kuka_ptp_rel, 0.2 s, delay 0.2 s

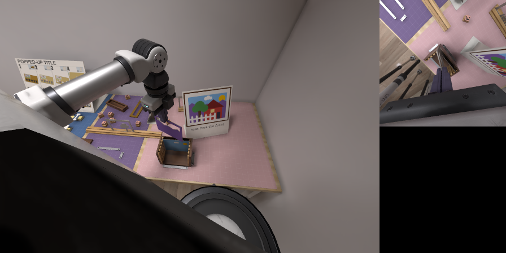R joints -115 109 74 123 65 92 -99, 486 278 255, 0 0 -100, 100 -5 0, 1. Torso joints 643. Base. Head 28 51. Camera 237 36 627, 55 29 -78, 47 -88 0

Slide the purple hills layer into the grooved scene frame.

PTP_REL {A1 -0.32, A2 0.13, A3 1.71, A4 2.24, A5 1.11, A6 -2.32, A7 -8.17}
GRIP(0.1)
